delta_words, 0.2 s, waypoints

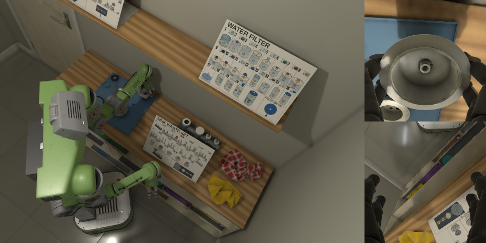R 4 1573 418, 1 100 0, -20 0 98, 126, tips 18 -74 147, 18 74 147, -18 74 147, -18 -74 147. L -69 1682 1107, 0 100 0, 88 0 -47, 85, tips 19 54 147, 18 -46 146, -18 -47 146, -18 46 146. Base. Camera 1775, 10 88 46, 99 -12 0

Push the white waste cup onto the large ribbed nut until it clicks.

R right 0i500500500m500500500 L up 15 close 15t499484501i500524499m500523499r500479499 B500500500
